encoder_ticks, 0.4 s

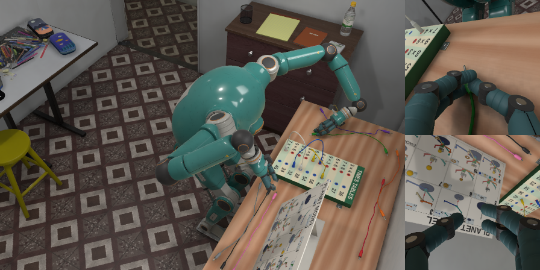R joints 147 131 -77 123 117 -93 -90, 367 -397 1079, 46 21 -86, -49 87 -5, 22, tips 0 -20 145, 12 19 146, -12 19 146. L joints 107 77 -110 86 -23 83 106, 395 247 774, -59 -61 -53, -38 79 -48, 0, tips 0 3 142, 12 -3 145, -12 -14 147. Torso joints 357. Base. Camera 558 -1257 2193, -33 61 -72, 88 48 0
3719,3538,1176,3450,3384,990,1026,22,0,-20,145,12,19,146,-12,19,146,3266,2927,800,3029,1782,2987,3249,0,0,3,142,12,-3,145,-12,-14,147,357,0,0,2048

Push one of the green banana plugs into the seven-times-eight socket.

3720,3539,1177,3451,3384,990,1026,21,0,-19,146,12,19,146,-12,20,147,3297,2959,810,3065,1771,2990,3268,0,0,-12,134,12,10,138,-12,10,136,357,0,0,2048
